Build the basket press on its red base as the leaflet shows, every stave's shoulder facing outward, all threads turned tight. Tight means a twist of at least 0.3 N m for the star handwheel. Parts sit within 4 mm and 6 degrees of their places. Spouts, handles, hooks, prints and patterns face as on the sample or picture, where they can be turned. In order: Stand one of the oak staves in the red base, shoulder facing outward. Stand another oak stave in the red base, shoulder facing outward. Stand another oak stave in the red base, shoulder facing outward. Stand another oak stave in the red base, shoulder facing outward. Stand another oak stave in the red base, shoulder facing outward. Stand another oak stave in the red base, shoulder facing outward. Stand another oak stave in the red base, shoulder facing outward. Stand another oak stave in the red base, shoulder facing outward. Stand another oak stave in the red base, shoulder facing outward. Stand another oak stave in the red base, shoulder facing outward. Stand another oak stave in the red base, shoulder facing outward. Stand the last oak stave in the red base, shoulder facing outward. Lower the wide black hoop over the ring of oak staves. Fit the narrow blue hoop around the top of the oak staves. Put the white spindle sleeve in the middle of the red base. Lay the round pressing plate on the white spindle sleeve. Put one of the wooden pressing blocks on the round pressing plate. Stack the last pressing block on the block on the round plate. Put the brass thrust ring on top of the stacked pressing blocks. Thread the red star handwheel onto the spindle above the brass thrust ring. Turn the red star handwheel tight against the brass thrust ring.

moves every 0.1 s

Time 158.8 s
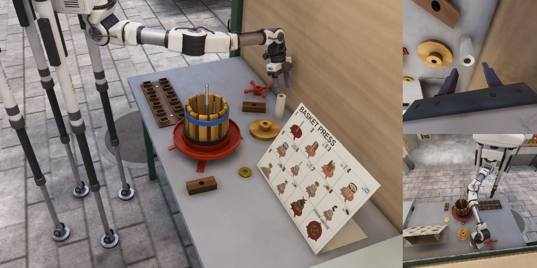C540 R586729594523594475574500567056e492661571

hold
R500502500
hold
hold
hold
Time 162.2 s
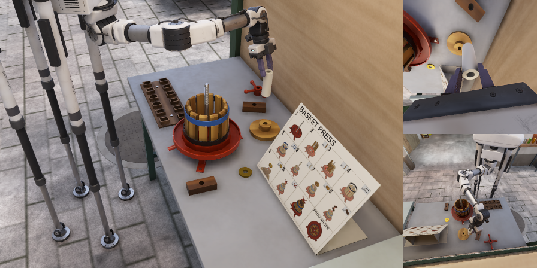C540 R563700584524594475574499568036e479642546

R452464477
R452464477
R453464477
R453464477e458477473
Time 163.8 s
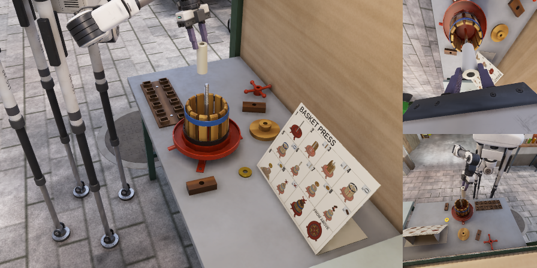C540 R498656553523594475574500567036e415621514

R498515499
R499510500
hold
R500501500
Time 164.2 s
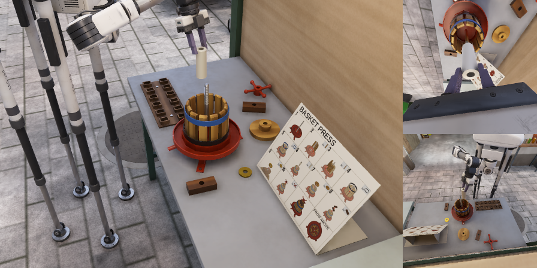C540 R498660553523594475574500567036e414623513

hold
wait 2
R503501496
R506502491e499500500
R509502487
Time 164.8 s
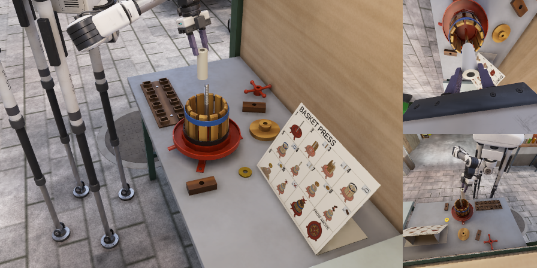C540 R499660552523594475574500567036e414623513

R510502486
R507505489
R504507493
R502507497
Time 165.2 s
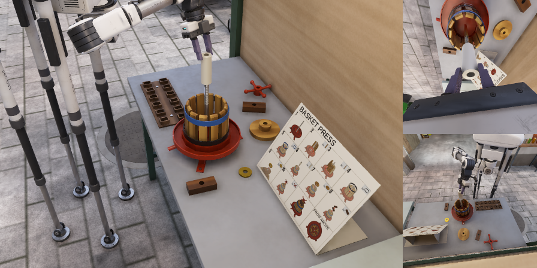C540 R502662547523594475574500567036e414625512

R501508500
R500509501
R499511500
R499516500e498505498
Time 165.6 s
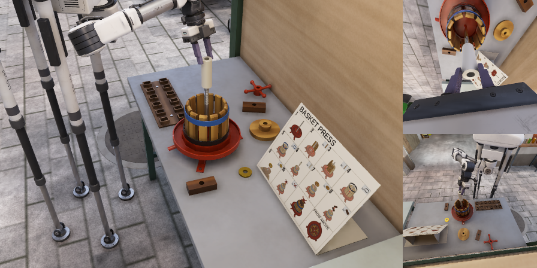C540 R503667546523594475574500567036e415628512

R500522500e499508497
R500528501e500511496
R500532501e500512496
R500534500
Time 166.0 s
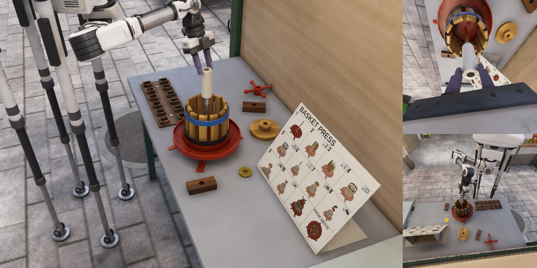C540 R503677546523594474574500567036e415632510

R500535501
R500535501
R500534501
R500534502501499500500e500516496
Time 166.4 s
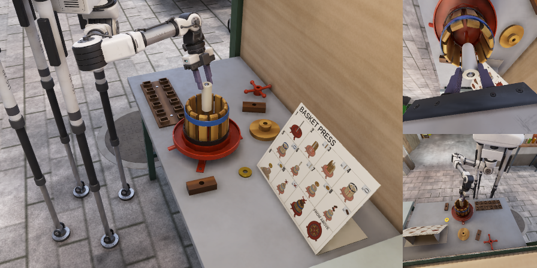C540 R503694546523594474574500567036e416639508

R500534502e501515497
R500534502e502517497
R500535502e503516498
R500535502501500500500
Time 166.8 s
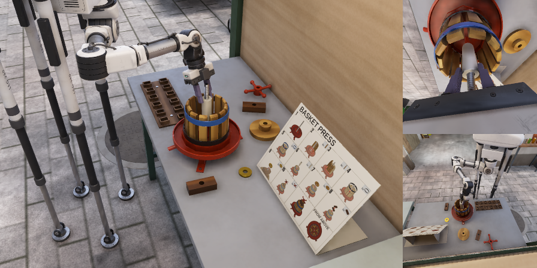C540 R503709546523594474574500567036e417646507

R500534503
R500531503
R500527503
R500519503
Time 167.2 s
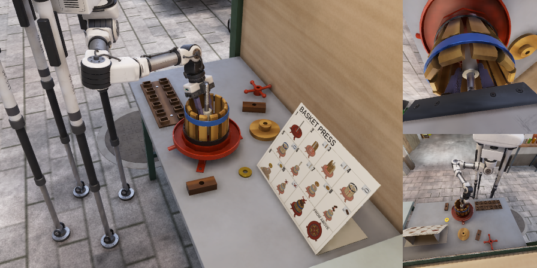C540 R503723546523594474574500567036e418653507

R500512503
hold
R500501503
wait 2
R500501503501500500511
hold
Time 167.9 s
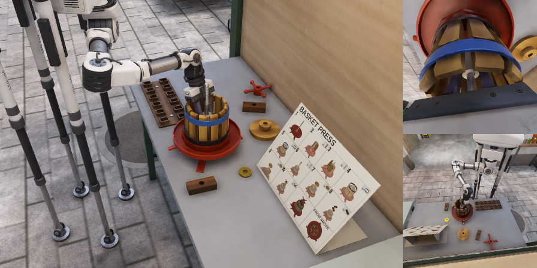C540 R503726546523594474574500567036e418655507

hold
R500501503501499500500
hold
R500499500
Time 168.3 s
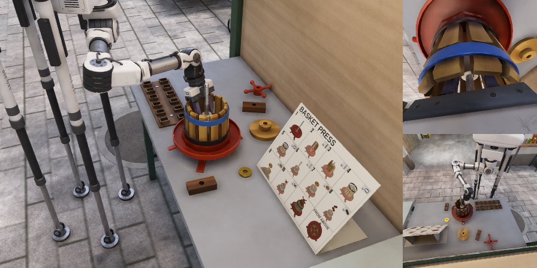C540 R503726547523594475574500567047e418656507

R500495499
R500490499
R500479499
R500465499
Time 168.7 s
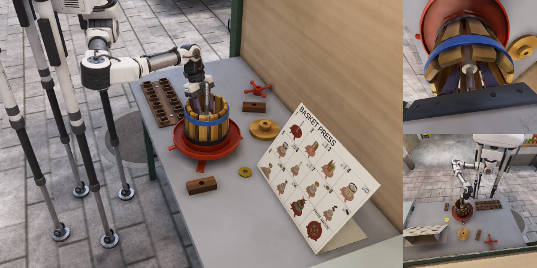C540 R503722546523594475574500567047e417653507

R500452499e496473502
R500443500e495468503
R499439499500501501500e496467505
R498439498
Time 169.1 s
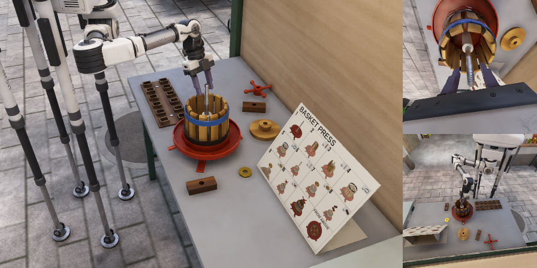C540 R502694546523594475574500567047e415640508

R495447496502504502500
R490461494505508505500
R484477492509513507485
R478493489512517508500e485499499
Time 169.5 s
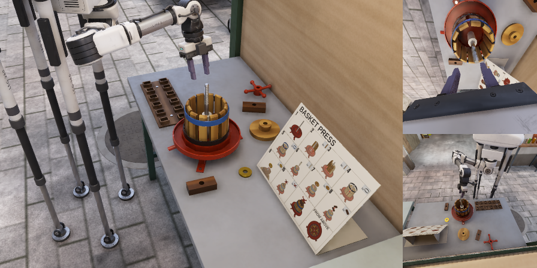C540 R497680544513598482583499555047e412634509

R476508488513518508500e481507497
R477521490513517507500e482516496
R483533493511514505500e484523495
R489544496507509503500e488526495
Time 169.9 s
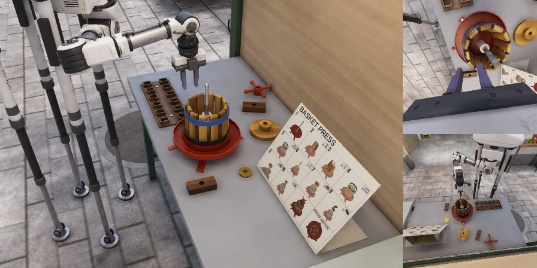C540 R488690540502600498594499535032e404640508

R494545498504505502500e494525496
R498539500e497520497
R500529500
R500519500
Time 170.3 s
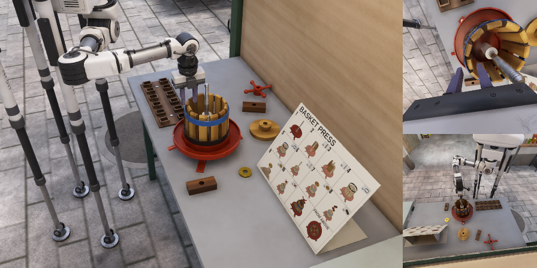C540 R487706539500600500595500532032e403649506

R500510501
hold
hold
hold
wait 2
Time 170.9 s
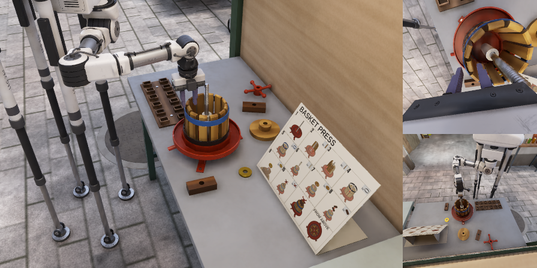C540 R487707539500600500595500532032e403650506

R500505499
R499509499
R498511498
R498509498
